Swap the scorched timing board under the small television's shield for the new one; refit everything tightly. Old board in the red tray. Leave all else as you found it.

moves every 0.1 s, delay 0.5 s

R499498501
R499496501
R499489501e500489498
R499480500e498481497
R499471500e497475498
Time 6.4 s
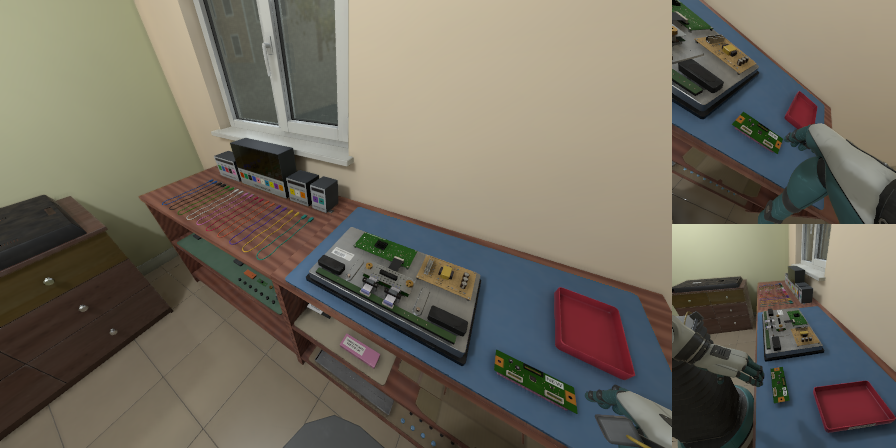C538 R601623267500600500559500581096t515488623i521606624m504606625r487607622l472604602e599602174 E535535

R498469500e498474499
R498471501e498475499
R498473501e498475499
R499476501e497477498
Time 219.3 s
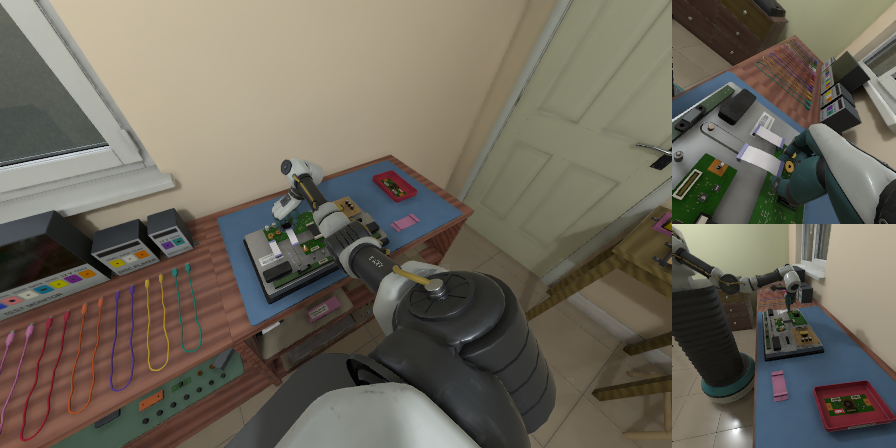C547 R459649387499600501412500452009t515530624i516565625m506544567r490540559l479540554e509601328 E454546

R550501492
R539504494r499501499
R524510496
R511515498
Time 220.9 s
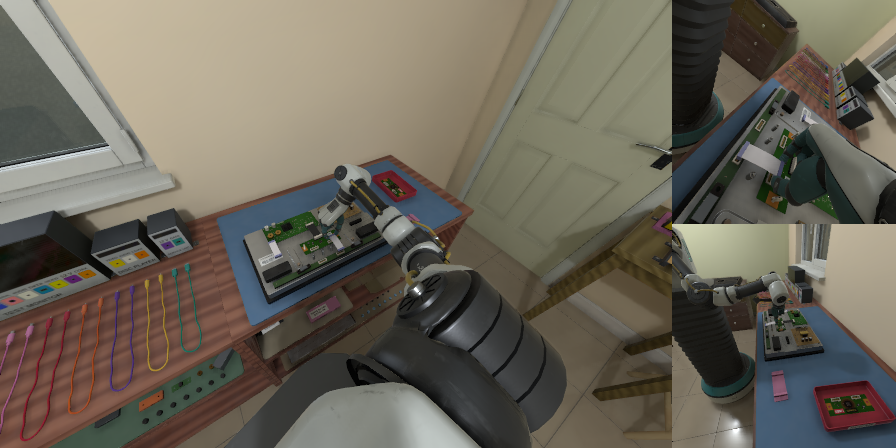C547 R498653383500600500413500450010t515530624i516565625m506545563r490542556l478542551e548604325 E454546

R500504500
R499503500
R500503499
R499503499
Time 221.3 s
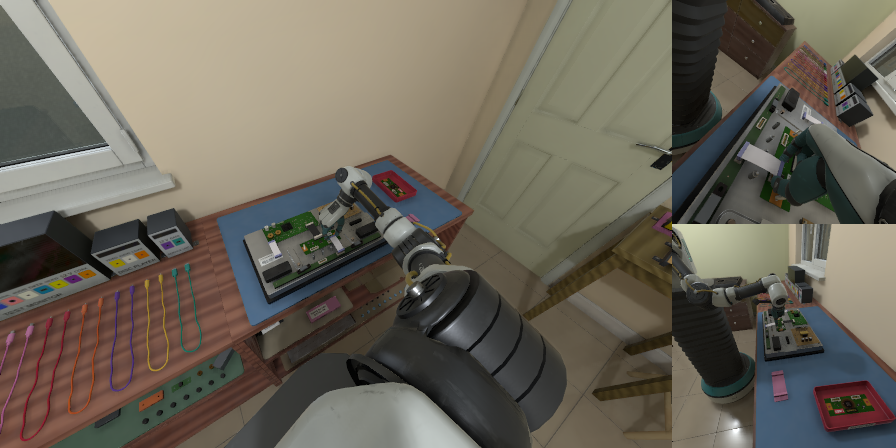C547 R498655383500600500412500452010t515530624i516565625m506545563r490542556l478542551e548605324 E454546

R500502498
hold
hold
hold
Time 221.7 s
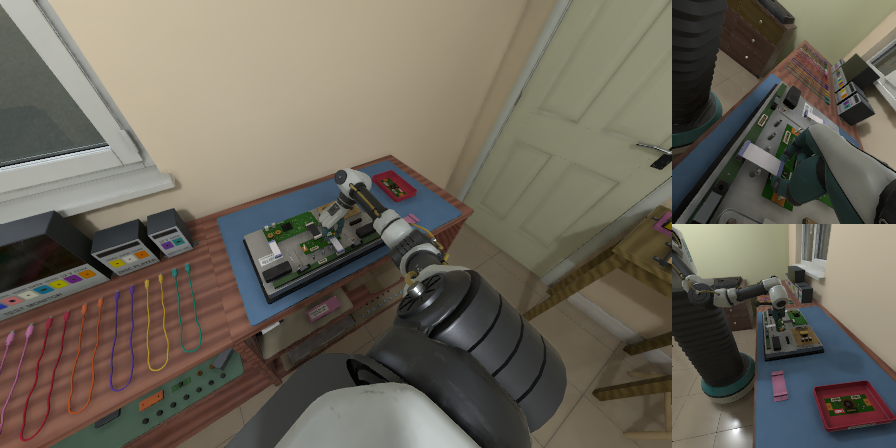C547 R498658383500600499412500452010t515530624i516565625m506545563r490542556l478542551e547605324 E454546

hold
Rt501511497i501489497
Rt500499500i500499500
Rt500498500i500502500
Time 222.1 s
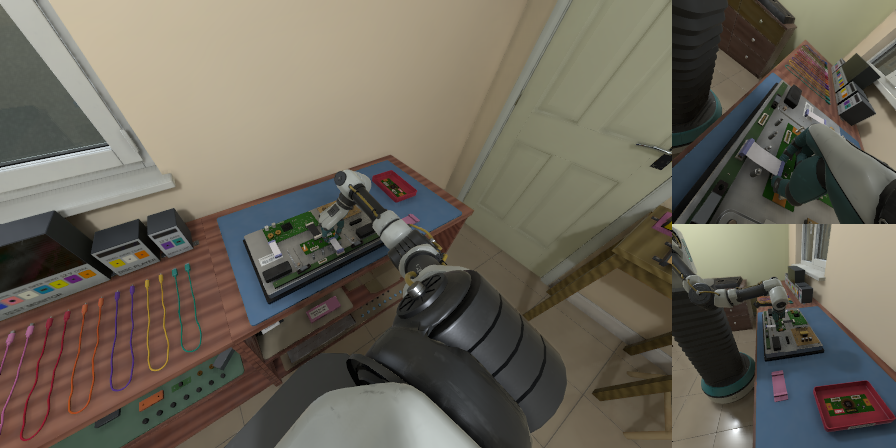C547 R498659383500600500412500452010t515530624i515565625m506545563r490542556l478542551e546606324 E454546

Rt500496500i500504500
R500498499
hold
Rt500498500m500499503r500499502l500499502
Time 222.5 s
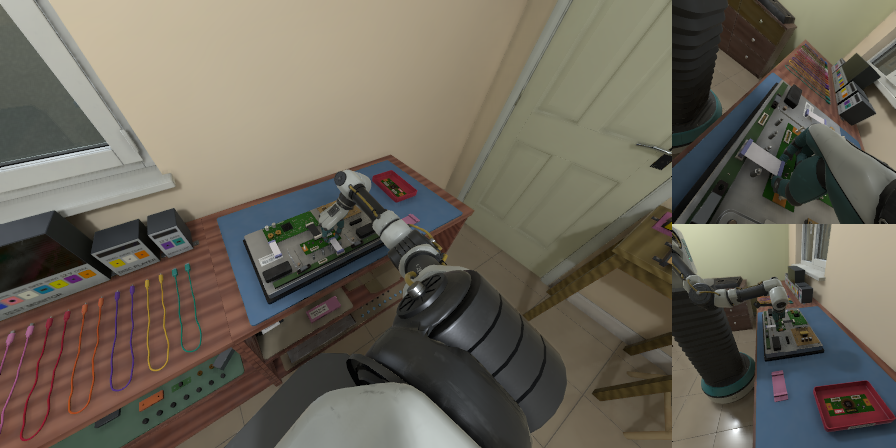C547 R498659383500600500412500452010t515530624i515565626m506545563r490542556l478542551e546606324 E454546

Rm500499507r500499504l501498503
R499494498i500499500m500498507r501497505l501498506
R500486498m500499507r500499506l500499503
R505483497m500500505
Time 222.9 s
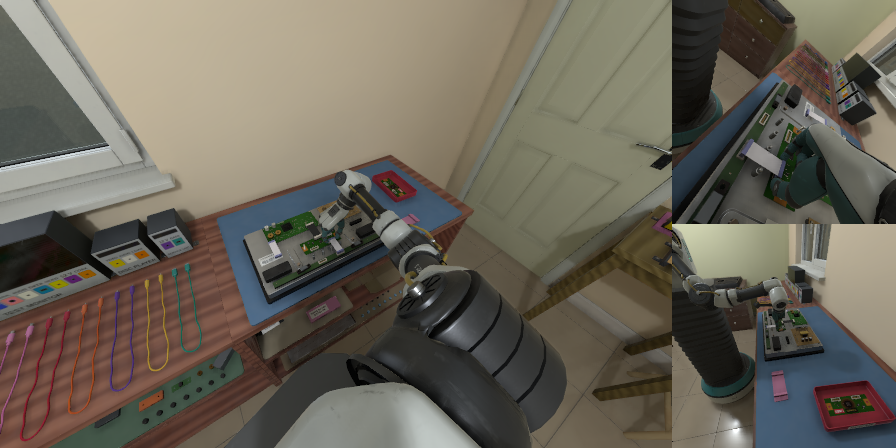C547 R498659383500600500412500452016t515526624i515569626m506545563r490542556l478542551e546606324 E454546

R513486493501499500500m500501504r500501503l500500502
R520493489500498500500r500500502
R522497488500498500500r500500502
R517498491r500500502l501500502
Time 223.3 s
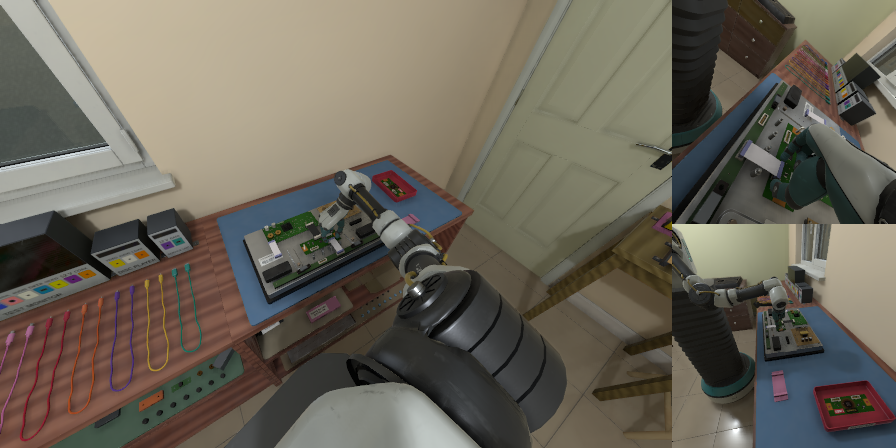C547 R498658383500600500412500452017t514525624i515570626m506543569r490540560l479540555e546606324 E454546

R509499494500499500500
hold
hold
R499498499
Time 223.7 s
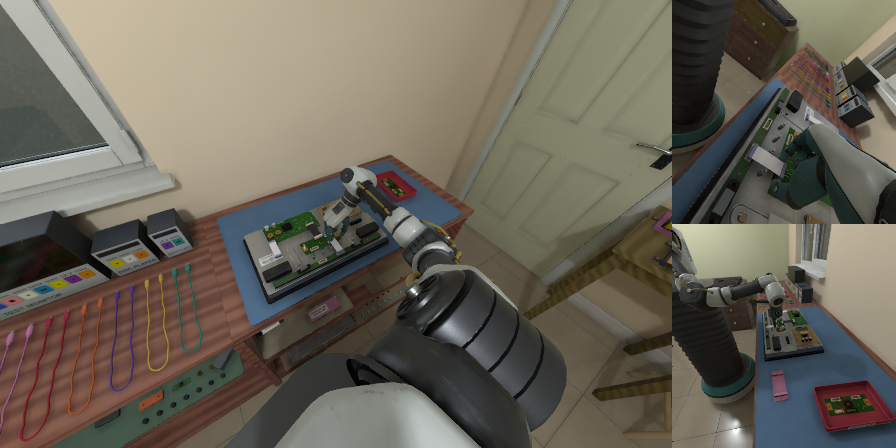C547 R503654381500600500413500451017t514525624i515569626m507543574r490540564l478540558e554603324 E454546

hold
R500500500
R499503500
R499506499
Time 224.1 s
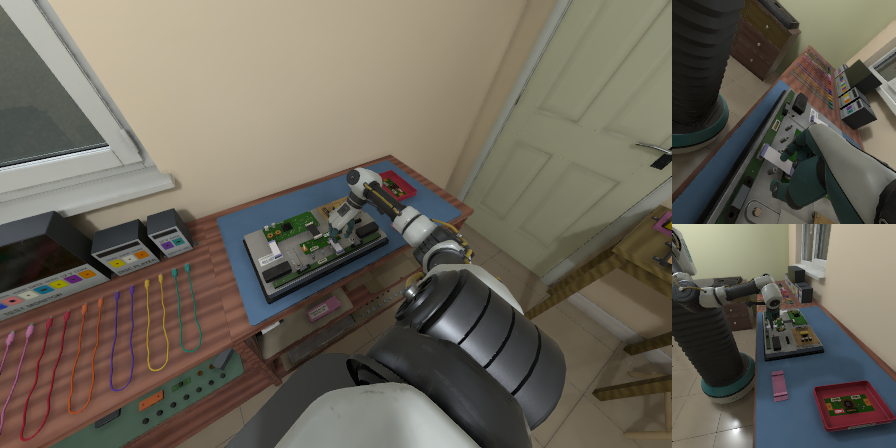C547 R506654379500600500413500450017t514525624i515569626m507543574r490540566l479540559e560601323 E454546

R499507499
R500507499
R499506499
R500509499i500501500
R501511499
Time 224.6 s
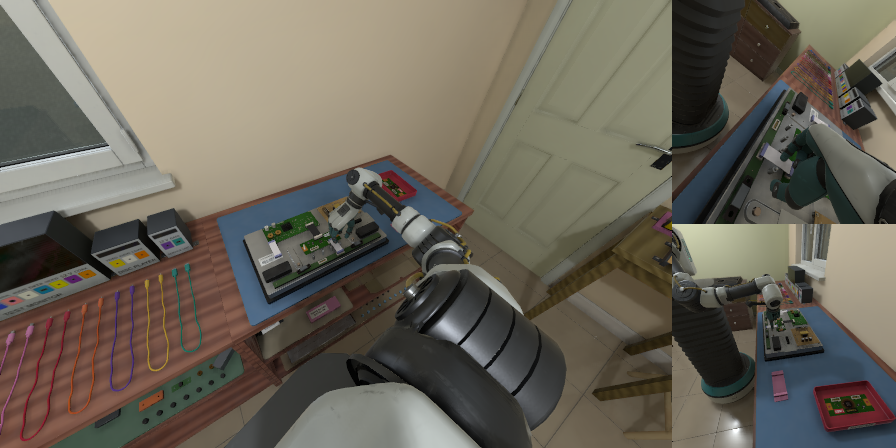C547 R506655379500600500413500450017t514525624i515569626m507543574r490540566l479540559e559601323 E454546

R501511500
R502511500i500503501
Ri499504501
R502509500
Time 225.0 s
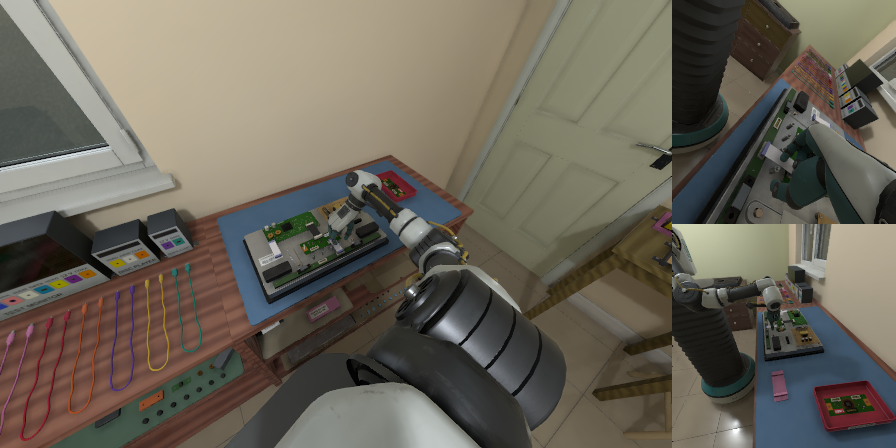C546 R506657380499600500414499450016t514525624i515568625m507543574r490540566l479540559e557602323 E454546

R501504500i499504502
R501498500
R501494499
R499490498i500503501
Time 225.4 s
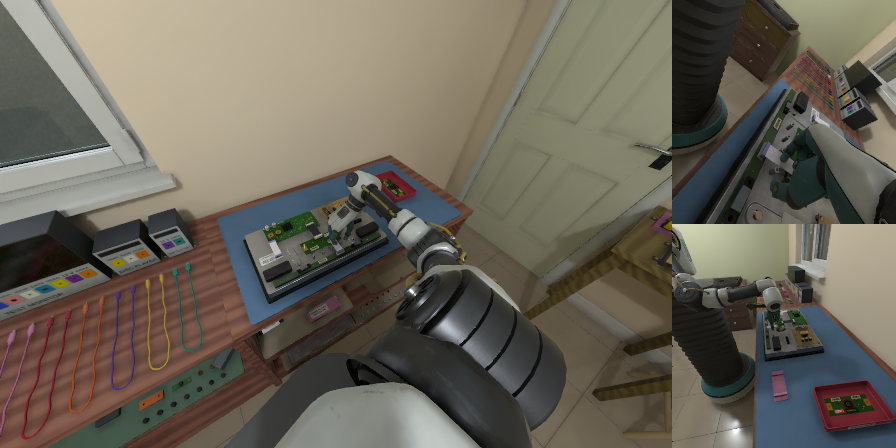C546 R506657380498600499414498450016t514525624i516567624m507543574r490540566l479540559e557603324 E454546

R498490498
Ri500498499
hold
hold
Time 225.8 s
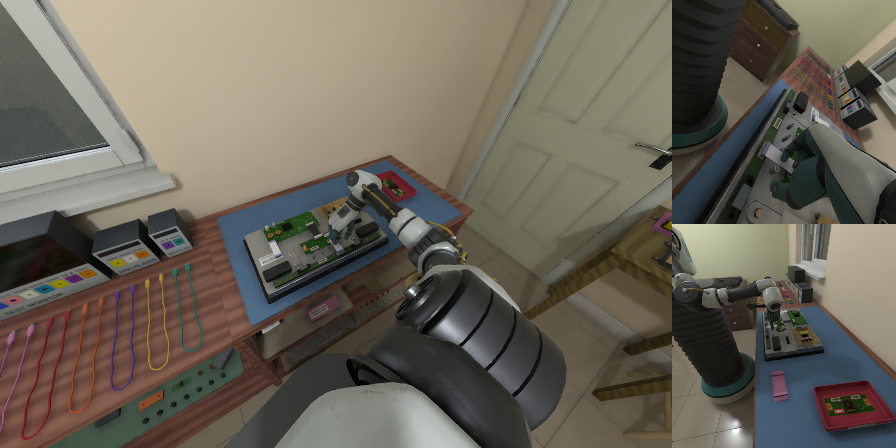C546 R506657380499600499414499450017t514524624i515569625m507543574r490540566l479540559e557602323 E454546

hold
hold
R500501499
R500504498
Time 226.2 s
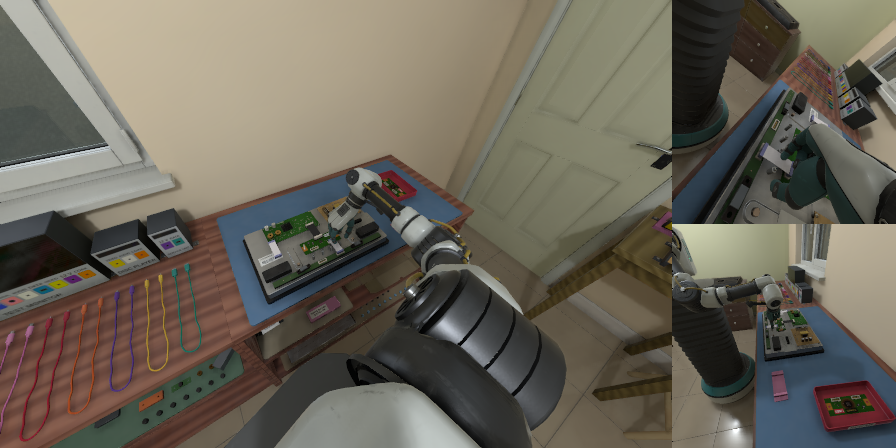C547 R506654379500600500413500450018t514524624i515571626m507543574r490540566l479540559e559601323 E454546

R500507498
R500507498
R500507499
R500508499
R500511499
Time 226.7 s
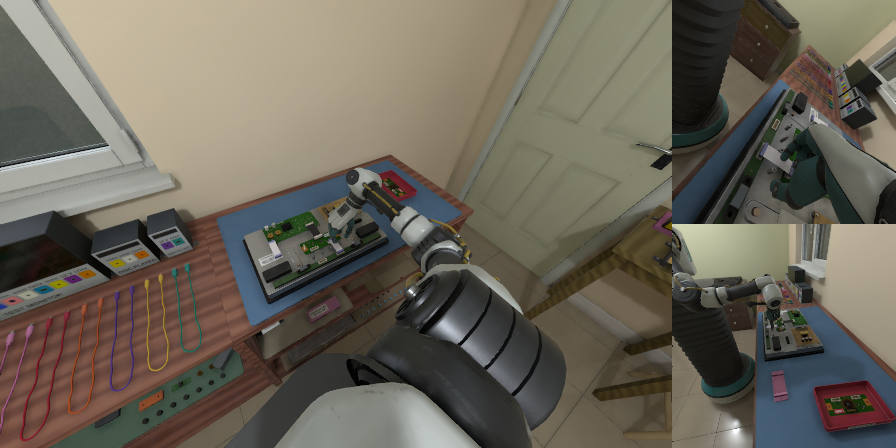C547 R506655379500600500413500450017t514524624i515569625m507543574r490540566l479540559e559601323 E454546

R501513500
R502513500
hold
Ri500503502
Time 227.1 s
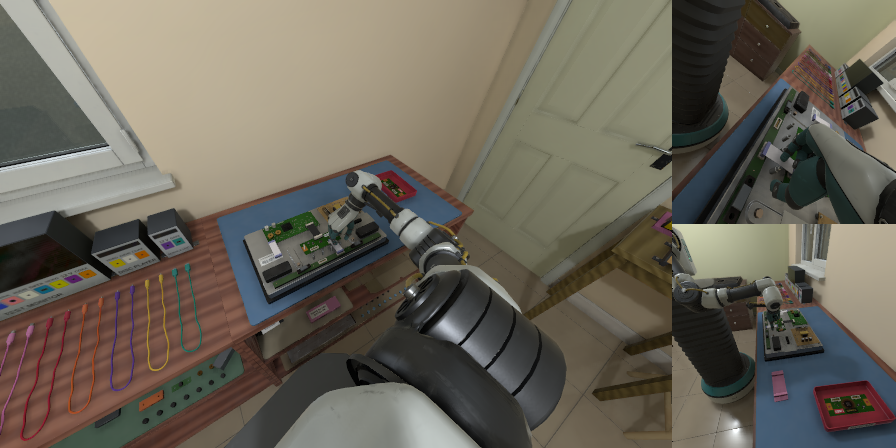C546 R506657379499600500414499450016t514524624i515568625m507543574r490540566l479540559e558602323 E454546

hold
R502505500i500504502
R501499500i499504502
R501493499
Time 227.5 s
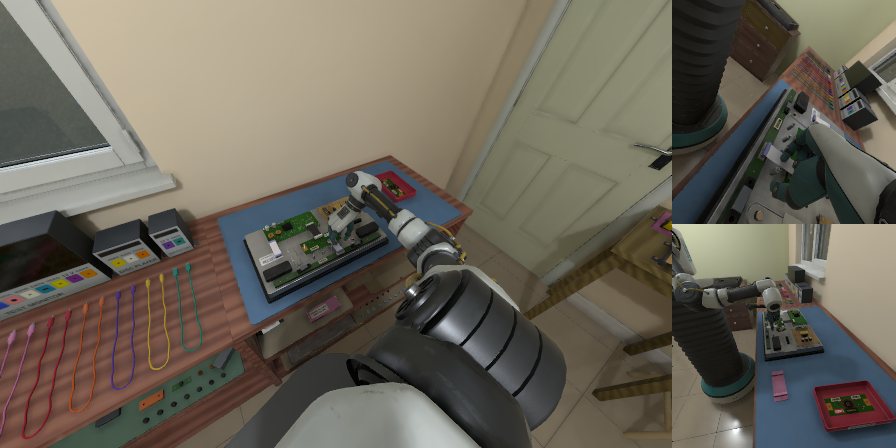C546 R506658380498600499414498450016t514524624i515567624m507543574r490540566l479540559e557603324 E454546

R499489499
R499489498
Ri500498499
hold
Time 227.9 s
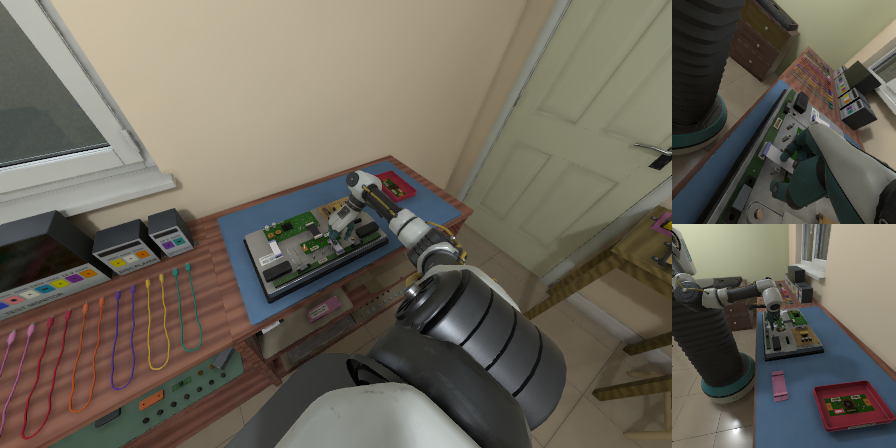C546 R506657380498600499414498450017t514524624i515569625m507543574r490540566l479540559e557603324 E454546

hold
hold
hold
R497487499t501496500i500504500
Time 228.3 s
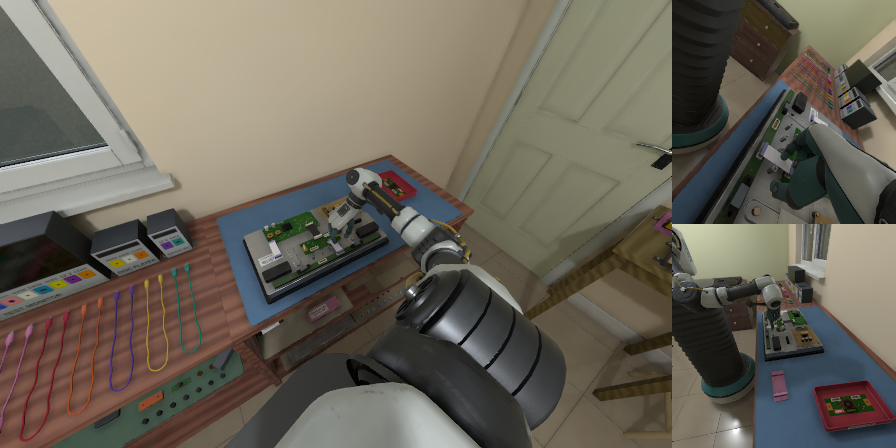C547 R506654379500600500413500450018t514524624i515572626m507543574r490540566l479540559e559601322 E454546

R491477499
R475478499502500501500
R458489498503501501500
R446497498503501502500
R443499499503501502500
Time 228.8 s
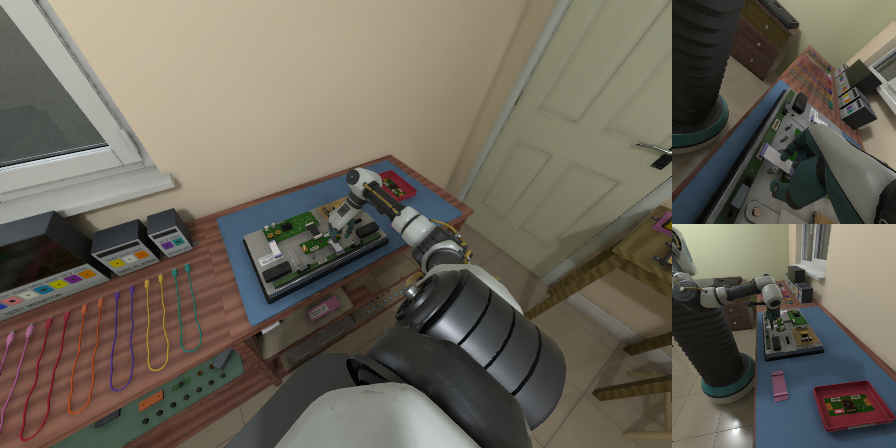C547 R506654379500600500413500450017t514524624i515570625m507543574r490540566l479540559e559601323 E454546

R444499500503500502500
R445498499503500502500
R445498499504501502500
R445498498504501502500
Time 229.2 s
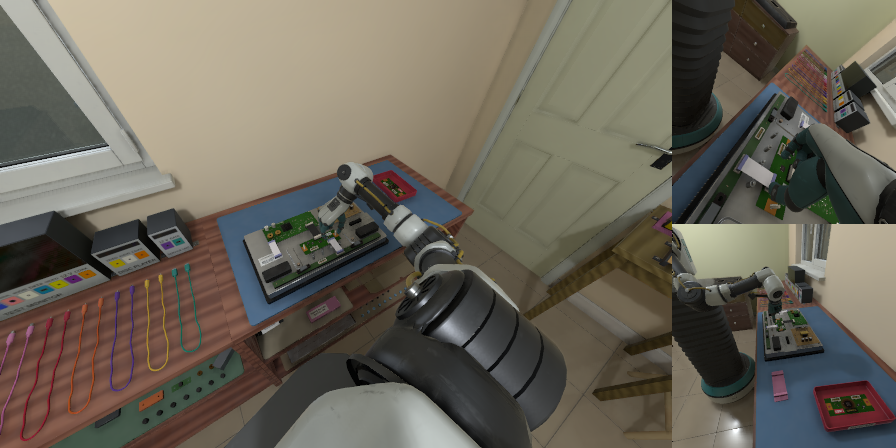C547 R495648379499600502413500451023t515521624i515573625m507543574r490540566l479540559e555602324 E454546

R445498498504501501500
R446499499503500501500
R450502499503500502500
R456506499503501502500
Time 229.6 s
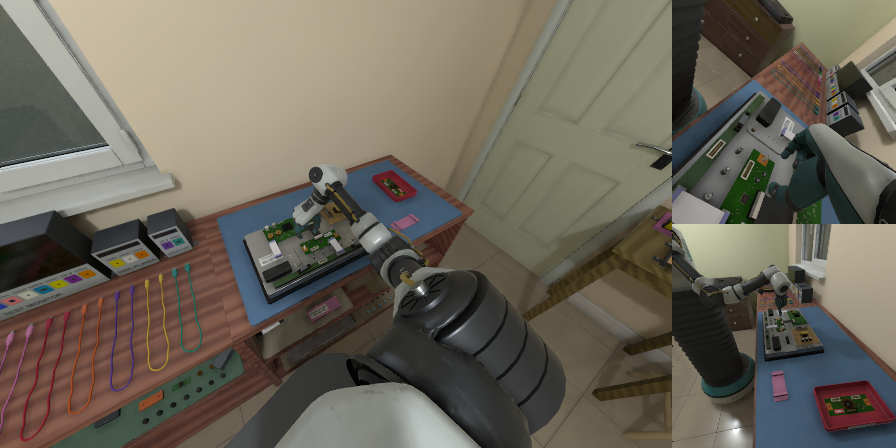C547 R474648380496600506413499451023t515521624i515573625m507543574r490540566l479540559e535609323 E454546

R472513498
R488517498
R499514499
hold
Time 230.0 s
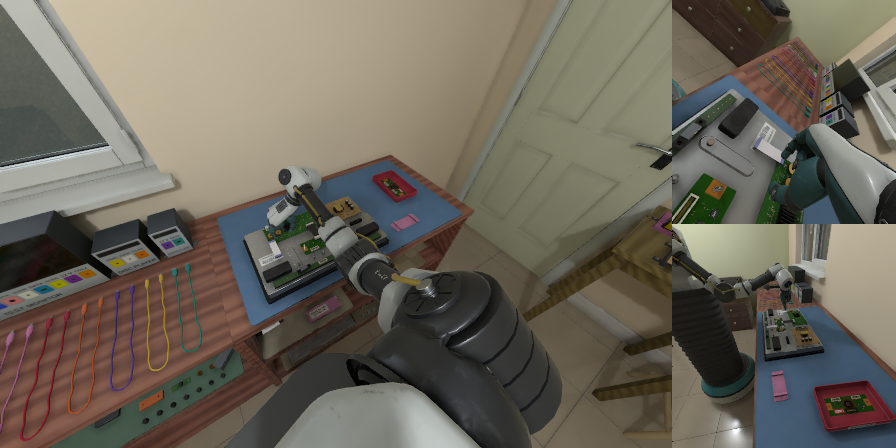C547 R453649380495599510413500452023t515521624i515573625m507543574r490540566l479540559e515610321 E454546

R500499499
hold
hold
hold
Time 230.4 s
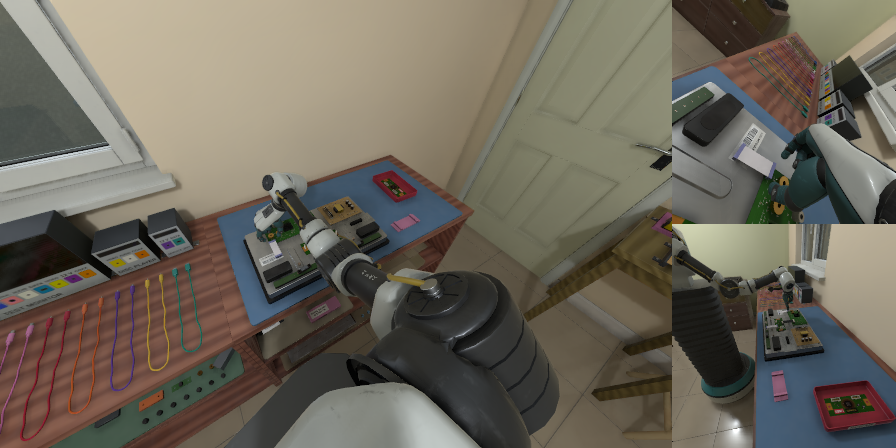C547 R444654380494599512412500452023t515521624i515573625m507543574r490540566l479540559e504608320 E454546

R499502498500498500500
R498507497500497500500
R498509497
R499507498
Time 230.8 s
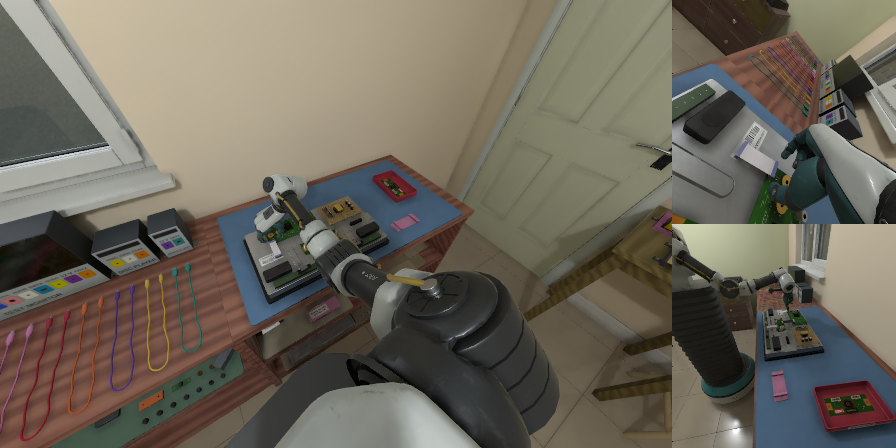C547 R444655380493599512412500452023t515521624i515573625m507543574r490540566l479540559e504608320 E454546

R500504499
hold
R501499498
hold
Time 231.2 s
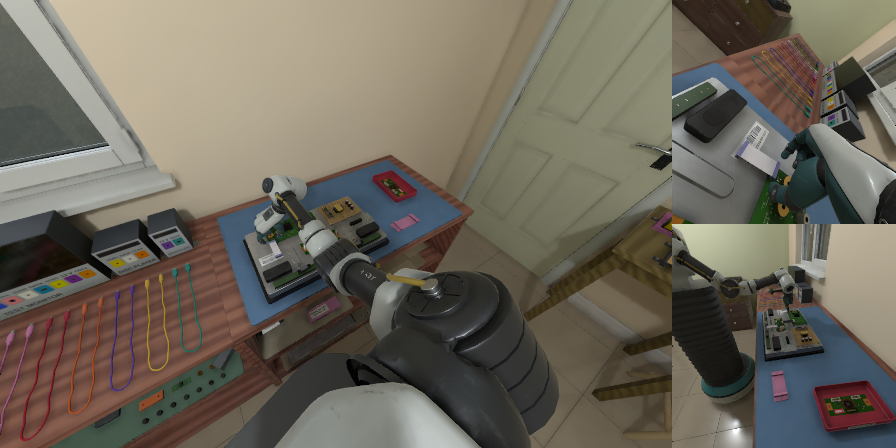C547 R443657380493599512413500450023t515521624i515573625m507543574r490540566l479540559e503608320 E454546

hold
Rt500512500i501488500
hold
Rt500512500i501488500
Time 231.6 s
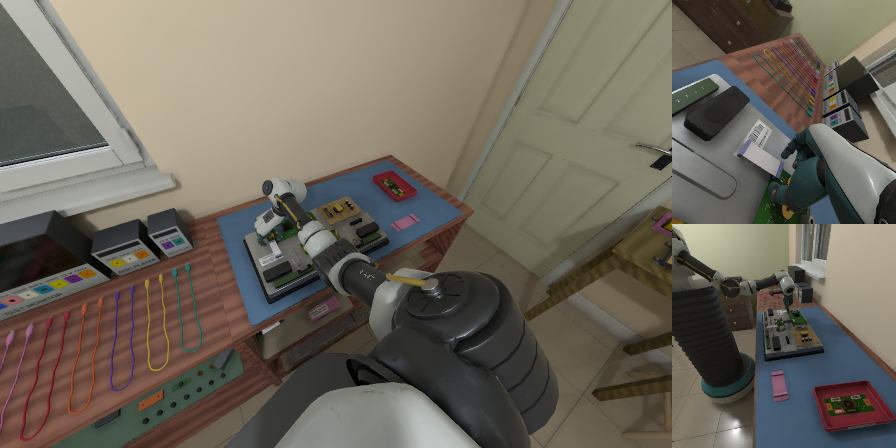C547 R443659380493599512413500450023t515521624i515573625m507543574r490540566l479540559e502608320 E454546

Rt500503499i500496498
Rt501510497i501489496m500500498r500500497l500500498
Rt502517494i503482493m500500497
Rt502519494i503482494r500500497l501500497
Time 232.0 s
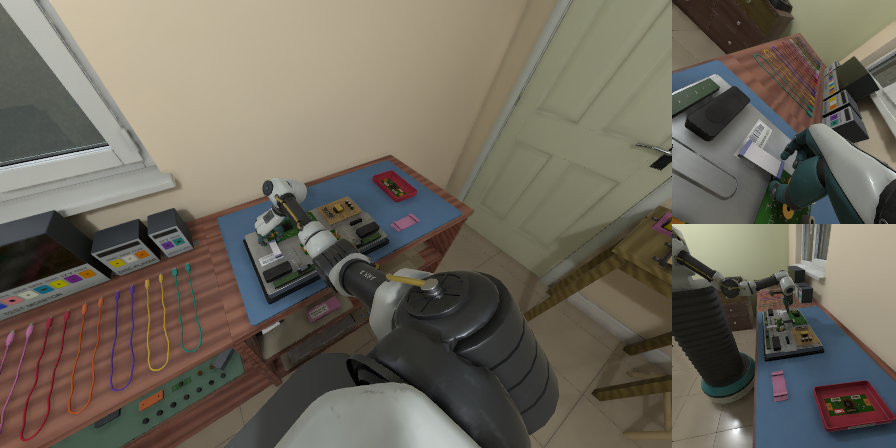C547 R443659380493599512413500450015t515525624i515568626m507543574r490540566l479540559e503608320 E454546

Rt502520494i503481494m500500497r500500497
R500491499499500499500m500500497r500500497l501501498
R499480499495500497500m500500497r500500497l500500498
R503470500493500496500m500500497r500500497l500500498
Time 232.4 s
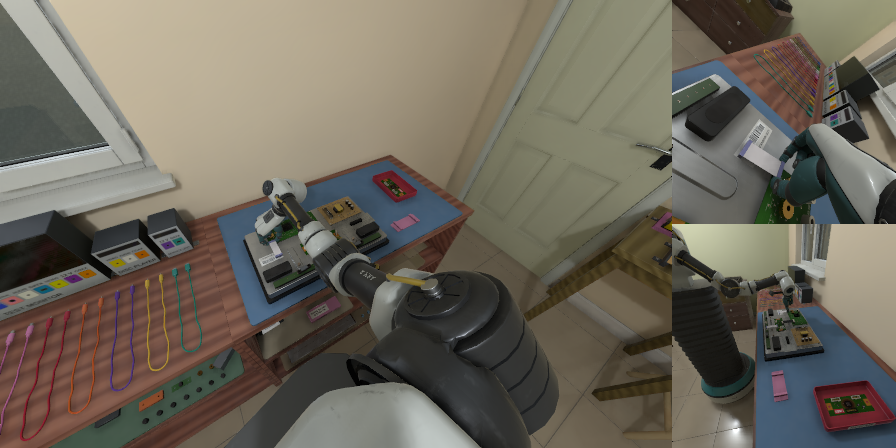C547 R443659380493599512413500450011t515528624i515565625m507544573r490540565l479540558e503608320 E454546

R511467498491500495500
R525474496493500496500m500500497r500501497l500501498
R540485493
R552495491m500500497l500501498
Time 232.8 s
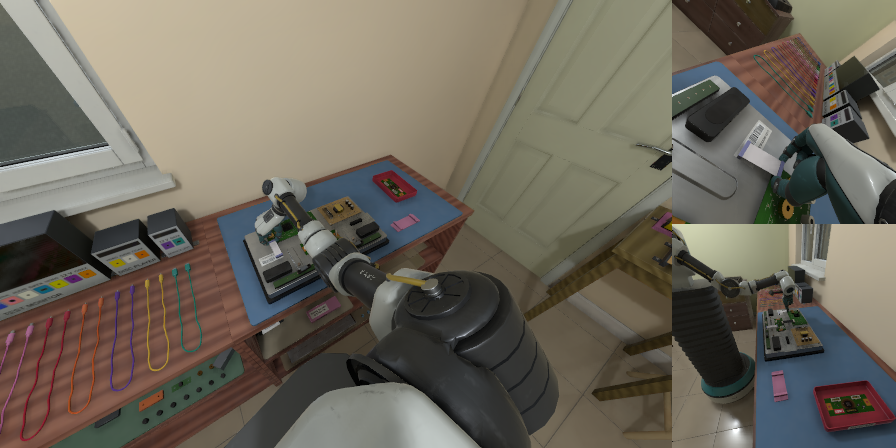C547 R443658380494599511413500450010t515529624i516564625m507544569r490540561l479540555e503608320 E454546

R556498490m500501498r499501498
R555498490
R554498490
R546501491m500501499r500502499l500501499
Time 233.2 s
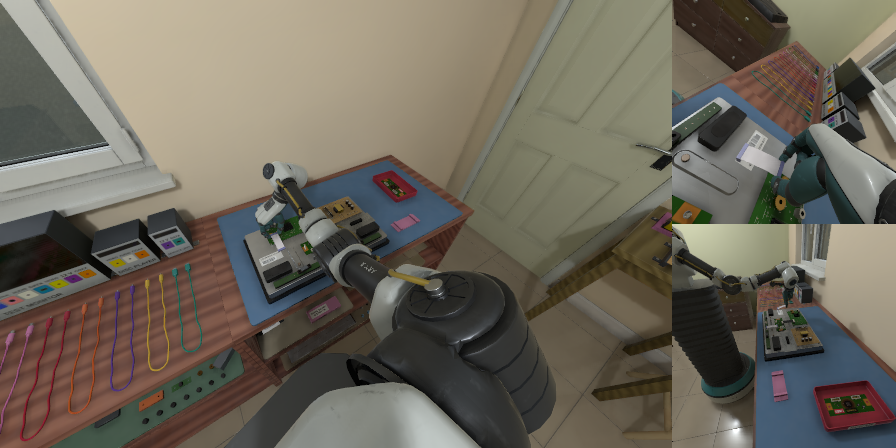C547 R449647379499600501413500450010t515529624i516564625m507544566r490541558l479540553e503604324 E454546

R535505493499500499500
R521510495
R510515497
R502514498
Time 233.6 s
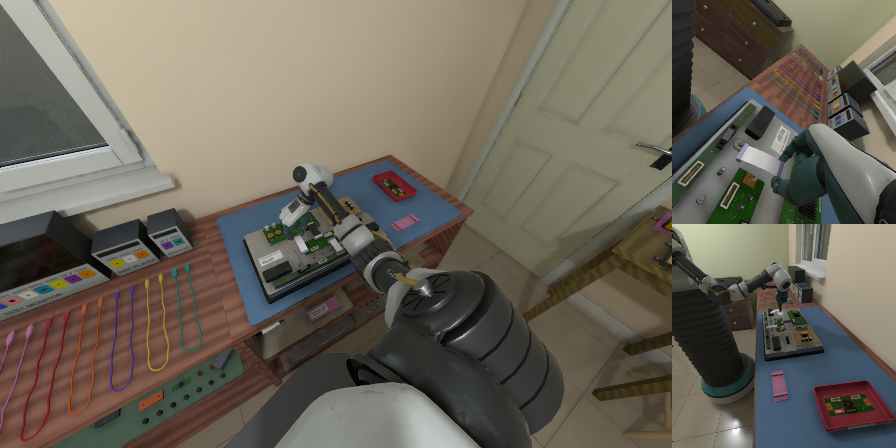C547 R470647376499600501413500450010t515529624i516564625m507545563r490542556l478541552e524611322 E454546

hold
R499501499
hold
hold
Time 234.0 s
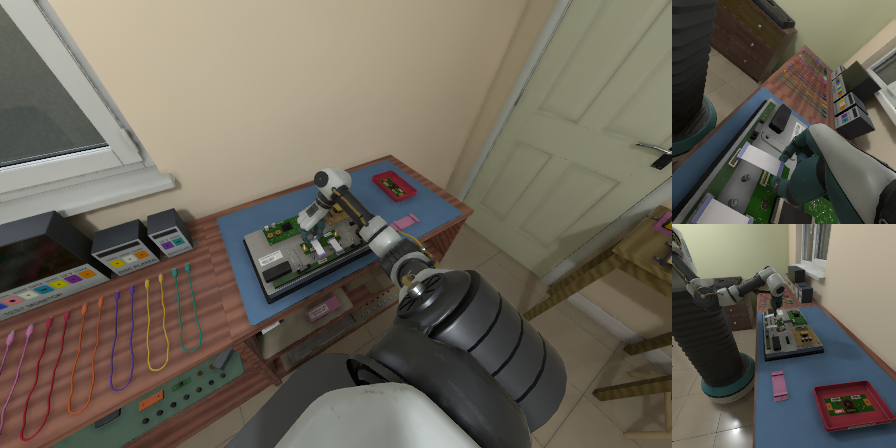C547 R482650374500600500413500450011t515529624i516564625m507545563r490543556l478542551e541610321 E454546

R501500498500502500500
R501502498500504500500
R501504499
R500504500
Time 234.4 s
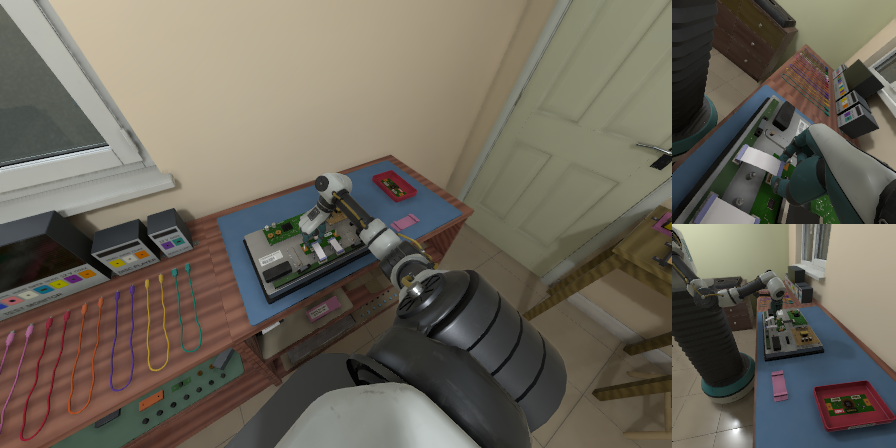C547 R483653374500600500413500450011t515529624i516564625m507545563r490543556l478542551e541611320 E454546

R500504499
R500504499
R500505500
R499505500
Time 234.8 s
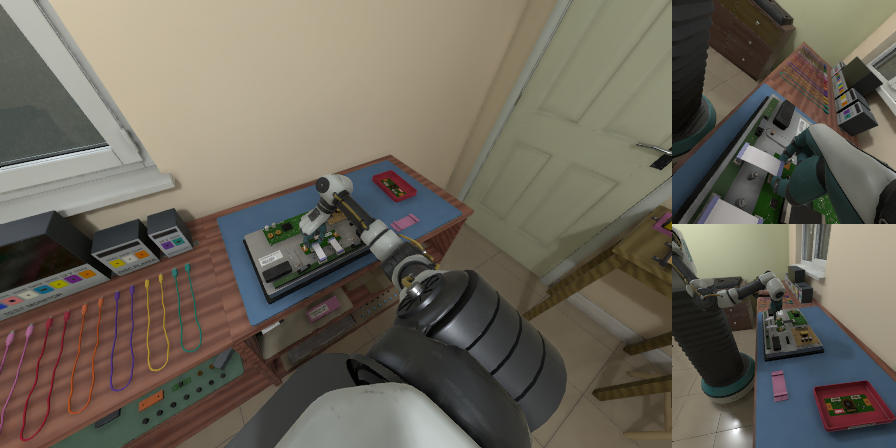C547 R483654373500600500412500453011t515529624i516564625m507545563r490543556l478542551e542611320 E454546

R499503500
R499503500t503519494
hold
hold
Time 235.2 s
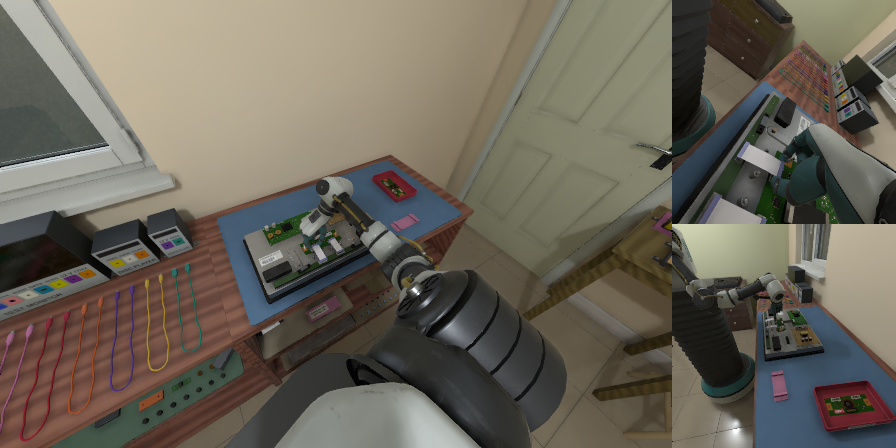C547 R483656374500600500412500453011t515529624i516564625m507545563r490543556l478542551e542612319 E454546

hold
Rt502515496i502485496
Rt500505499i500495499
Rt500499500i500501500
